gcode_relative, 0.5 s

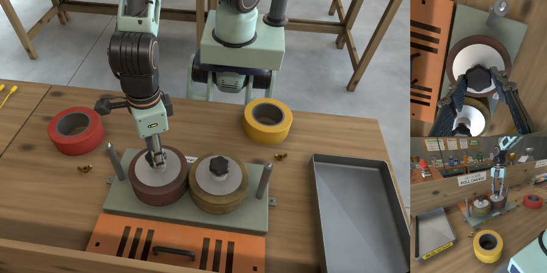R 523 -144 164, 0 -1 -100, -86 -51 0, 47. Base. Camera 909 30 729, -63 -9 -77, -15 99 1

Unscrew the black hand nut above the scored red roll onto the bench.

G91 G1 X-0.3 Y-0.4 Z2.4 A-0.1 B-0.1 C26.4 S35.9
